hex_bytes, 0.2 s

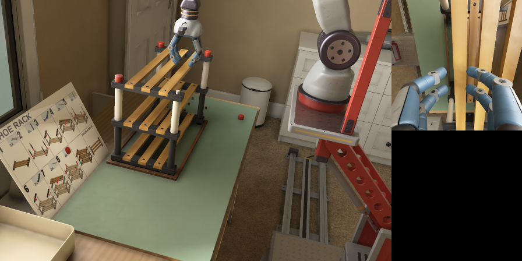R 16 487 1369, 0 100 0, -97 0 26, 34, tips 18 -25 147, 18 25 147, -18 25 147, -18 -25 147. Base. Camera 855, 5 49 87, 99 -11 0

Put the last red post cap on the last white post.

62769B864800800800B9A800800800800800800800800800800800800800800800
